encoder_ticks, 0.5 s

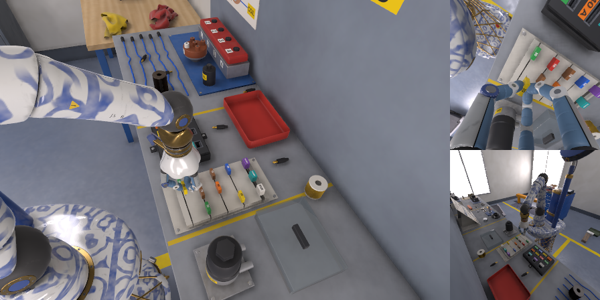R joints -28 5 2 123 -1 52 17, 359 169 101, 1 -1 -100, 97 24 1, 3, tips 0 -10 145, 5 8 143, -4 8 142. Torso joints 477. Camera 384 -188 677, 13 62 -77, 99 -14 5
1729,2101,2074,3445,2033,2643,2241,3,0,-10,145,5,8,143,-4,8,142,477

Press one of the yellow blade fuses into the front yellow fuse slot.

1601,2196,2158,3317,2010,2676,2469,53,0,29,110,-32,-19,93,32,-19,93,477
